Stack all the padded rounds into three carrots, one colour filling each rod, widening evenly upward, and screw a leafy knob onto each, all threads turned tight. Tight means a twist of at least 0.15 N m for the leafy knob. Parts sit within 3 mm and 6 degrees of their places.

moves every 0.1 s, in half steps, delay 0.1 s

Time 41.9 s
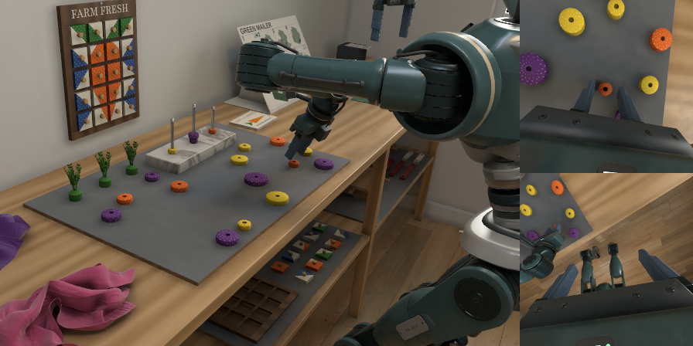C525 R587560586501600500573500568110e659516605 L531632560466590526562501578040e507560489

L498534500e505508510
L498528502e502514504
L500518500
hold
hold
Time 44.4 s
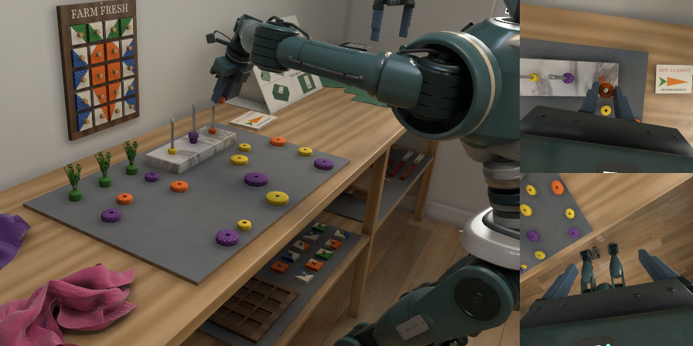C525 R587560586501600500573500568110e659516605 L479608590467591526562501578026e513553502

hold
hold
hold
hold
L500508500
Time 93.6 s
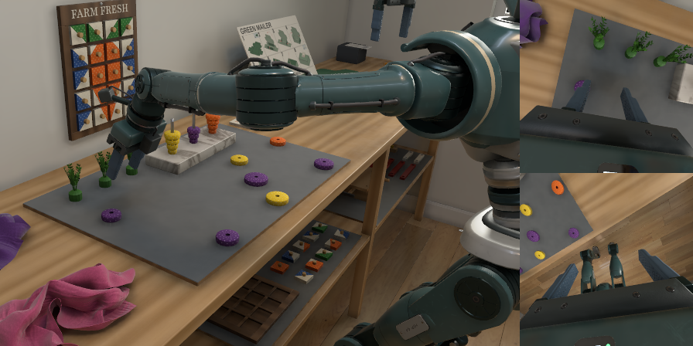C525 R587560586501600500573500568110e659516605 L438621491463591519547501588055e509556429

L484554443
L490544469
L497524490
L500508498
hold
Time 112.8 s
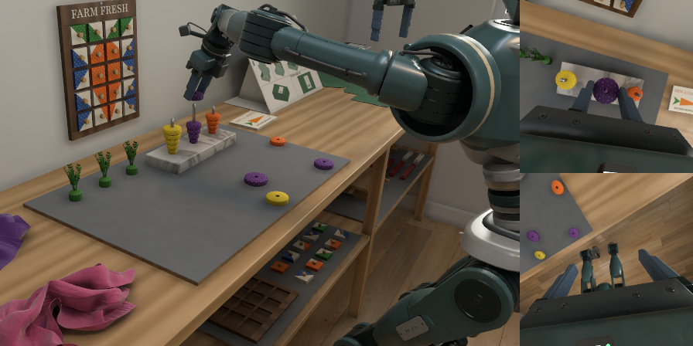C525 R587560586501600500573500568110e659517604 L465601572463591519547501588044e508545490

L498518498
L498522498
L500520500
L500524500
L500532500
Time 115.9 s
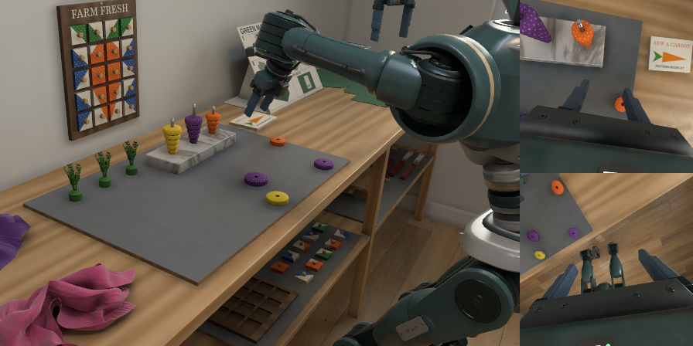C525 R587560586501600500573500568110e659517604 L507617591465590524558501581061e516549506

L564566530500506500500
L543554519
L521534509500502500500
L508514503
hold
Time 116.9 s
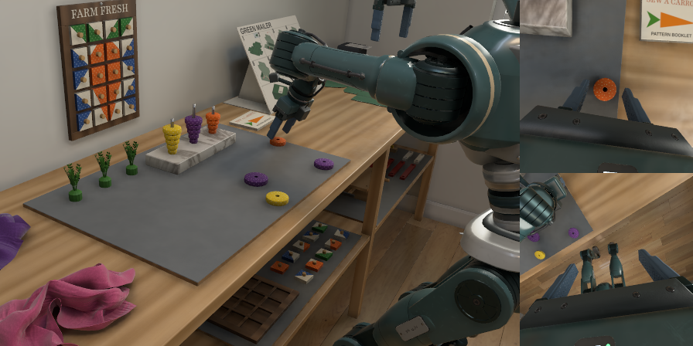C525 R587560586501600500573500568110e659517604 L521634598466590526562500578061e523558515

L502524500
L500512500
hold
hold
L500500500500500500460
L500500500500500500460
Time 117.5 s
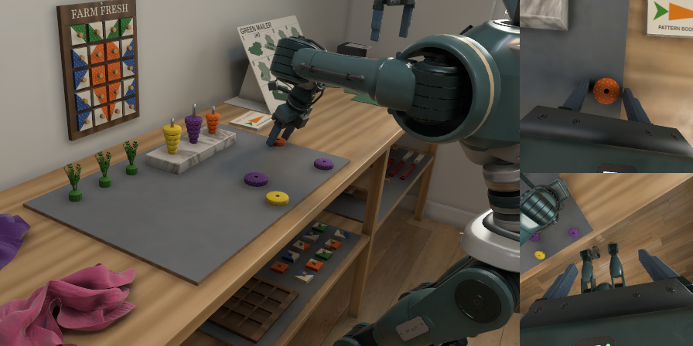C525 R587560586501600500573500568110e659517604 L521638598466590526563500578061e524562516

L500500500500500500460
L500500500500500500460
L500500500500500500490
L500500500500500500490
L500496500500500500490
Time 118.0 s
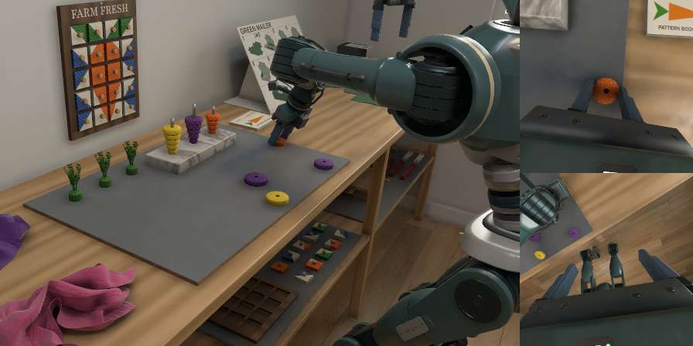C525 R587560586501600500573500568110e659517604 L521638598466590527563500578045e524562516

L494474498
L484448497
L460430495
L435426491
L417430488
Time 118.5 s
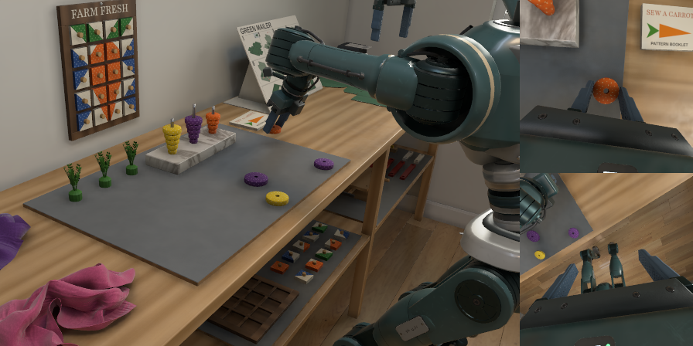C525 R587560586501600500573500568110e659517604 L515627597466590527563500578045e521557513

L411438486
L407444487e484476477
L403448487
L401454487
L403464487
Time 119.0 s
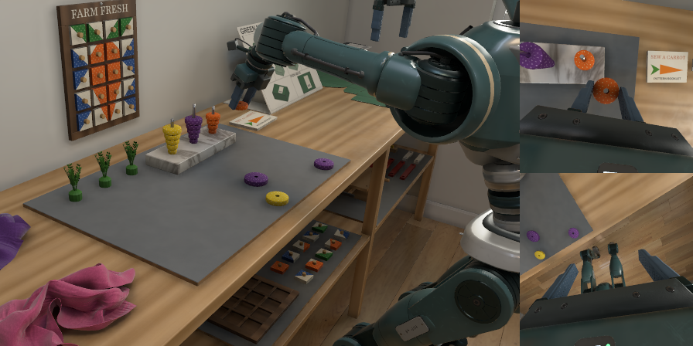C525 R587560586501600500573500568110e659517604 L490611593467591526563500578045e516550506

L423482489
L449498492
L474504498
L492502501
hold
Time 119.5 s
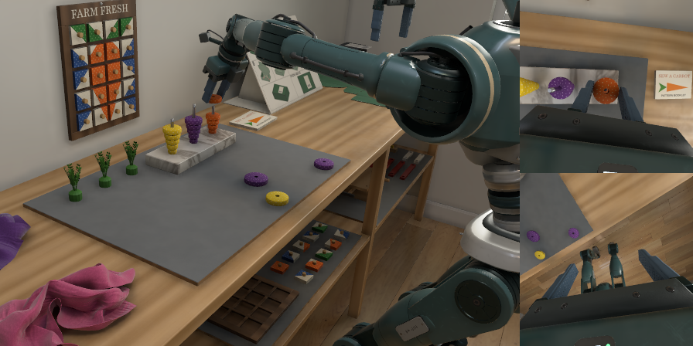C525 R587560586501600500573500568110e659517604 L475608591467591526563500578045e515551505

hold
L500508500
L500518500
L500522500
L500518500
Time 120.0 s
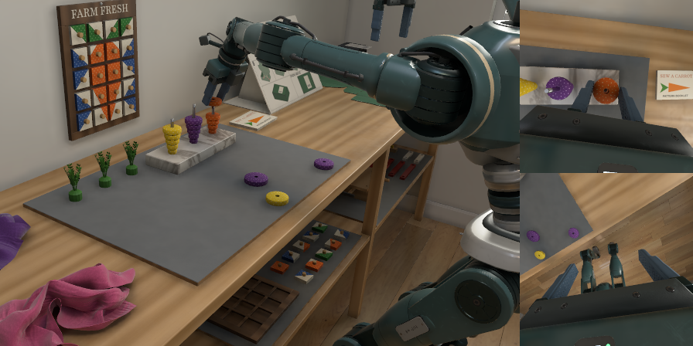C525 R587560586501600500573500568110e659517604 L475610591467591526562500578045e515552505

L500522500
L502528500
L500526500
L500518500
hold
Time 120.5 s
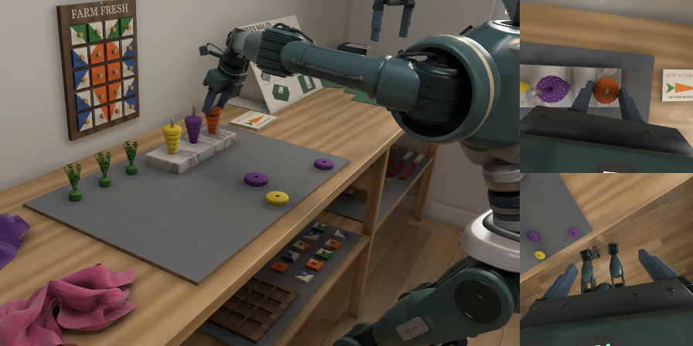C525 R587560586501600500573500568110e659517604 L475616591467591526562500578045e515556506

hold
hold
L500500500500498500513
hold
hold
hold
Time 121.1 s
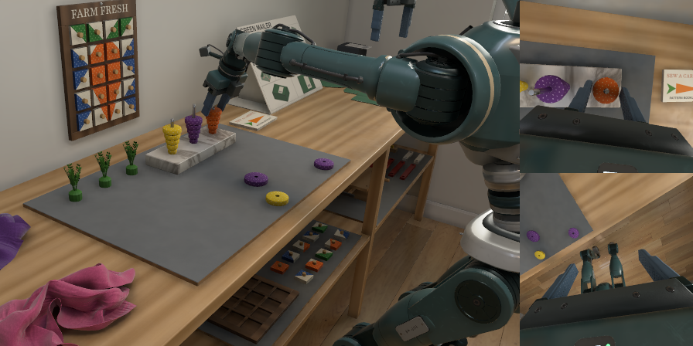C525 R587560586501600500573500568110e659517604 L475617591466591526562500579054e515556506

L502498500500500500508
L518486495
L537476485
L566484473
L592502463
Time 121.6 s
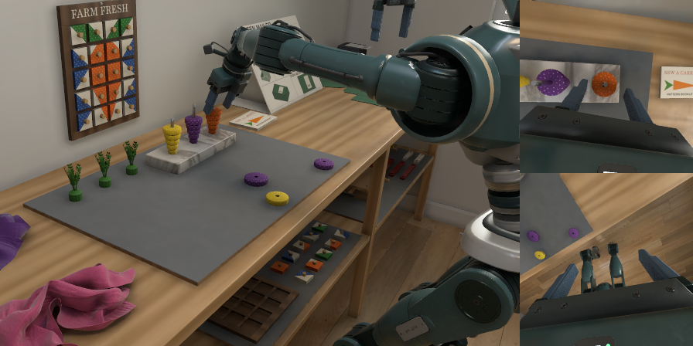C525 R587560586501600500573500568110e659517604 L479614590466590526562500579066e514553503

L603514461
L605516460
L605520460e495484486
L605520460e500486496
L605524460498500498500e505494508
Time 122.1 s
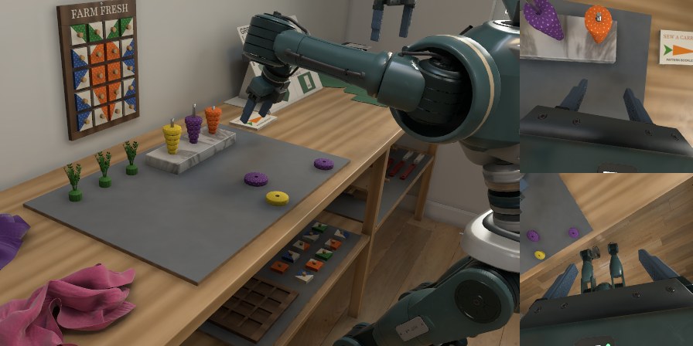C525 R587560586501600500573500568110e659517604 L506617580466590527562500579066e510548495

L603526461e507498514
L602526463
L602528463
L604534463
L598536463
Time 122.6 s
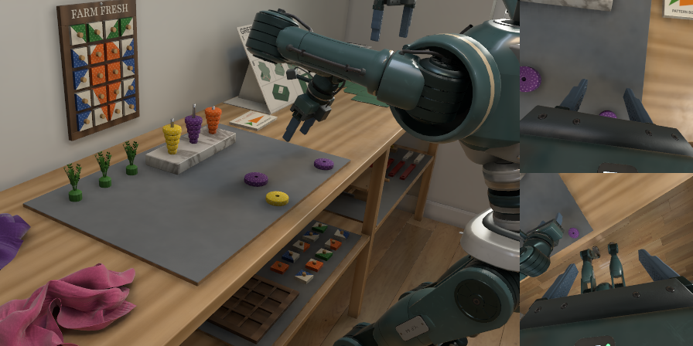C525 R587560586501600500573500568110e659517604 L534624570466590526562500579066e512547498

L574536471
L545530483e516514525
L520518493
L508506497
hold
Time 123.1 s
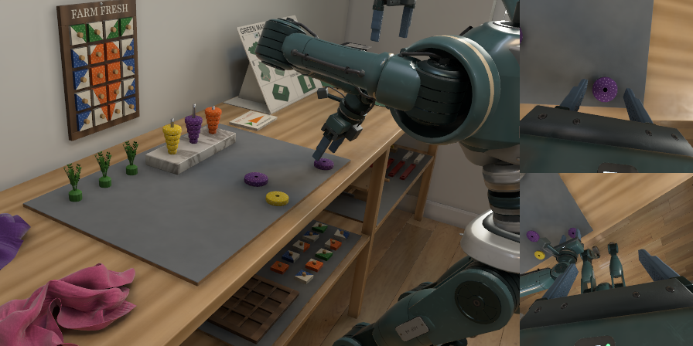C525 R587560586501600500573500568110e659517604 L551632564466590526562500579066e516552506

hold
L498518502
L498532502498498502500
L500534500
L500524500500500500500
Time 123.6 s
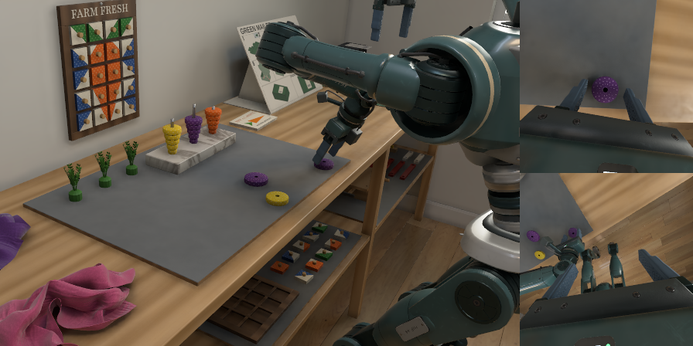C525 R587560586501600500573500568110e659517604 L551635564466590525561501579066e516554507

L500512498
hold
L500500500
L500500502500500500460
L500500500500500500460
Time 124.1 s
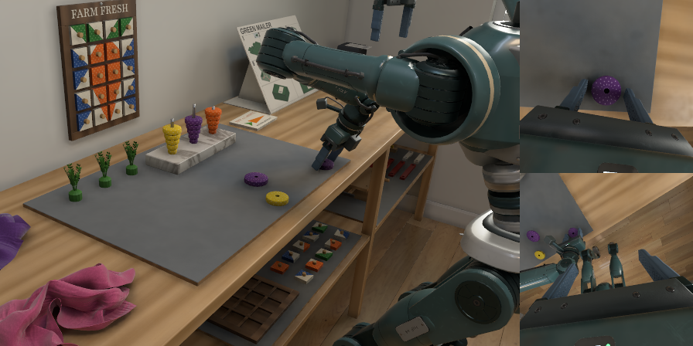C525 R587560586501600500573500568110e659517604 L551638564466590525561501579066e517556507

L500500500500500500460
L500500500500500500460
L498496500500500500490
L492474501500500500490
L478450504500500500490
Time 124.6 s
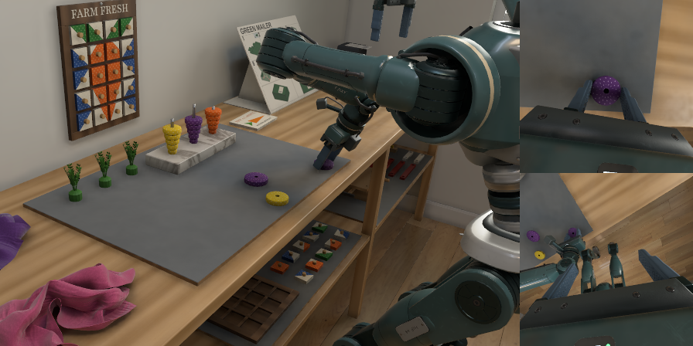C525 R587560586501600500573500568110e659517604 L550638564466590525561501579051e516556507

L448438506e479456463
L420436508e472452446
L404442509e472462440
L400448509e474476440
L399452511e480478447
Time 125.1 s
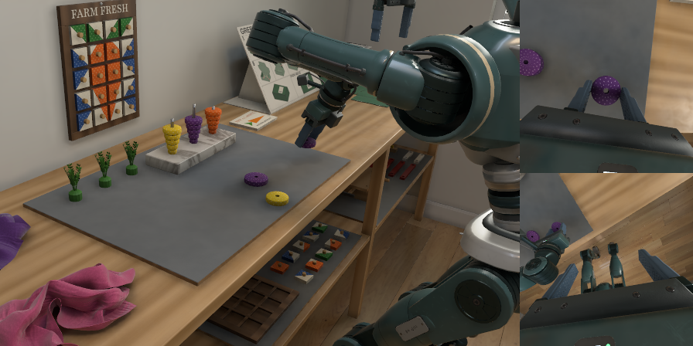C525 R587560586501600500573500568110e659517604 L535623565466591525561501579051e511546496

L397456511
L397458511
L394460509
L394462509500500502490
L395464511500500502490
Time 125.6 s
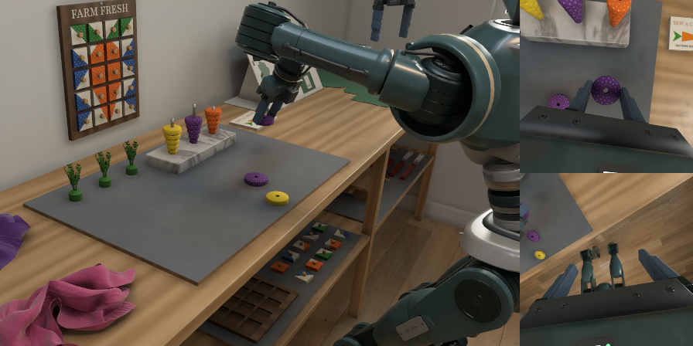C525 R587560586501600500573500568110e659517604 L507611568466591525561501579049e506543484

L395466511500500502490
L392468510
L392472510
L395476511
L418488510
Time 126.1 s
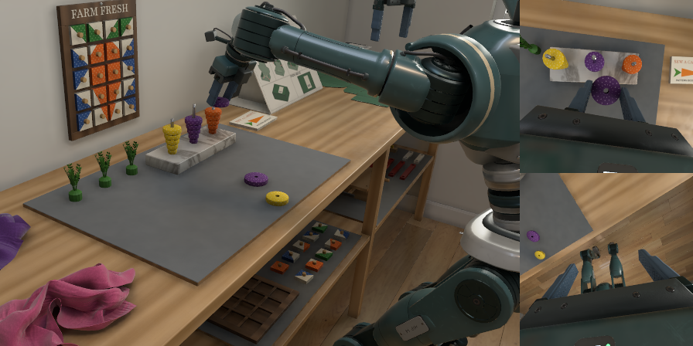C525 R587560586501600500573500568110e659517604 L478602570466591524561502579049e506544483

L444500506
L472502504
hold
L500500500
hold
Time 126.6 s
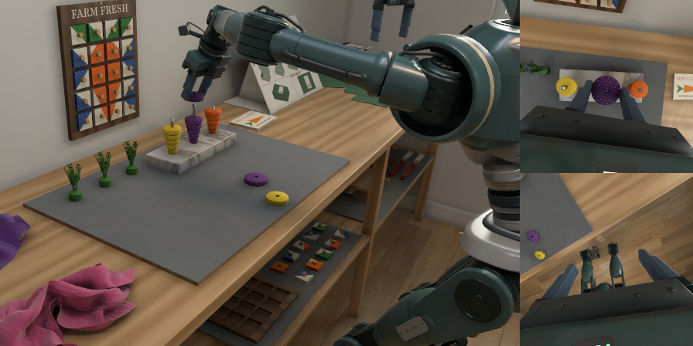C525 R587560586501600500573500568110e659517604 L465601571466591525561502579049e507546487

L500502500
L500508500
L500516500
L500518500
L500516500
L500518500e500504500
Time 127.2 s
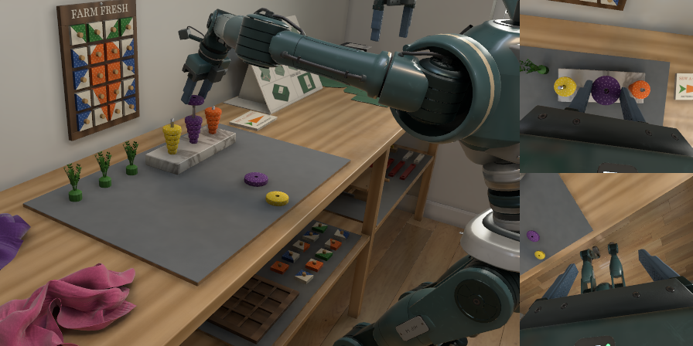C525 R587560586501600500573500568110e659517604 L465604571466591525561502579049e506547487

L500524500e500506502
L500532500e500510500
L500536500e500512502
L500530500
L500518500
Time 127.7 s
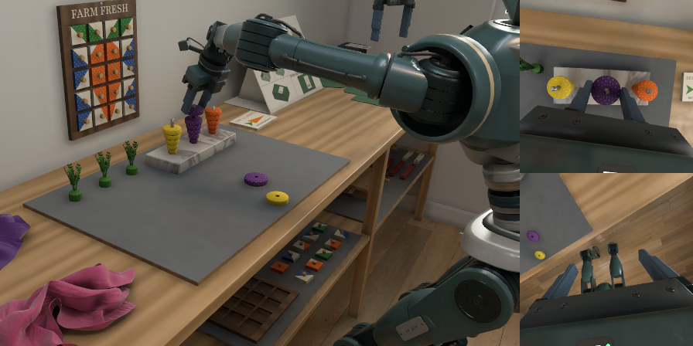C525 R587560586501600500573500568110e659517604 L465611571466591525561502579049e506549487

hold
L500502500
hold
hold
L500502500500500498515
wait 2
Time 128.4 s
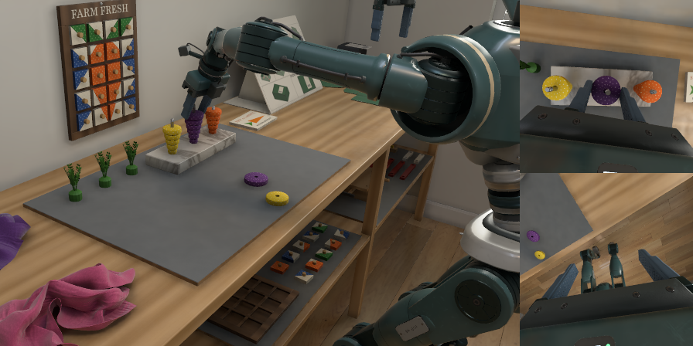C525 R587560586501600500573500568110e659517604 L465613571466591525561501579051e506550488

hold
L508492495
L515480483
L530480464500498498500
L550494440498496496500
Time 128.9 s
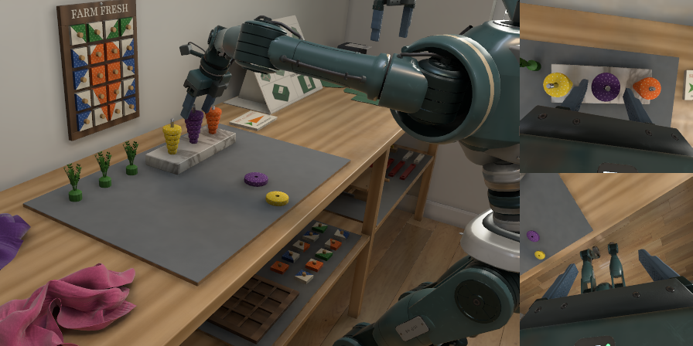C525 R587560586501600500573500568110e659517604 L466612570466591525561501579064e506549485

L563510427496494496500
L567516423496494494500
L567518425496494494500
L567522423496494494500
L567522425498494494500e498500438
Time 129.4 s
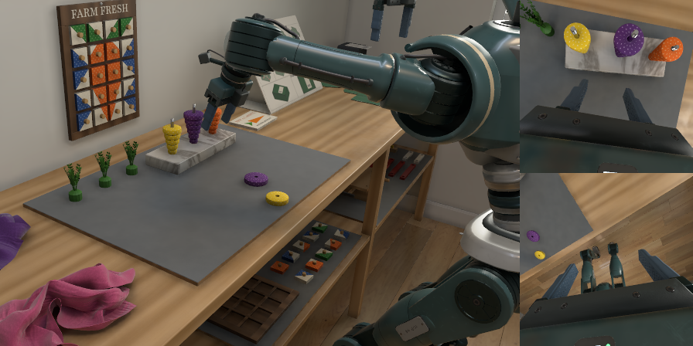C525 R587560586501600500573500568110e659517604 L482613552468593521558501582064e503546467

L567524425495494492500e500502444
L567526427495494492500e502504448
L565528425496494494500e504508450
L565528425496494494500
L565530427498494494500
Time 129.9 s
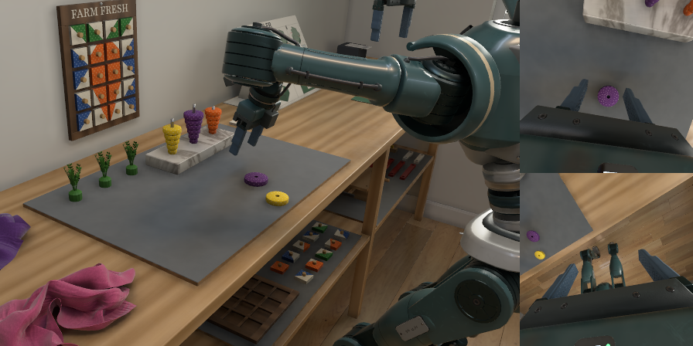C525 R587560586501600500573500568110e659517604 L500620532472595517553501585064e503547452

L565534427497494492500
L563536429495494492500
L554536440496494494500
L535534459e505512484
L521526478
